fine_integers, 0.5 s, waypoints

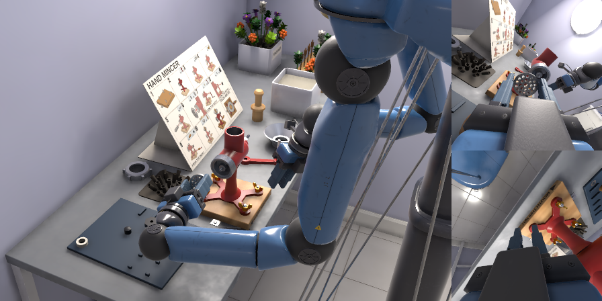R 278 -102 79, 37 10 -92, 58 75 31, 23. L 428 81 149, 10 -100 -2, -87 -10 49, 52. Base. Camera -40 945 901, 34 -76 -55, -91 -42 1
27833,-10218,7903,9511,26376,3159,2288,42750,8067,14873,14790,-7735,8910,5235,0,0,0

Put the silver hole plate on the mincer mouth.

27835,-10237,7900,9512,26375,3162,2288,39863,4687,16003,13038,-6591,9397,4237,5,14,1
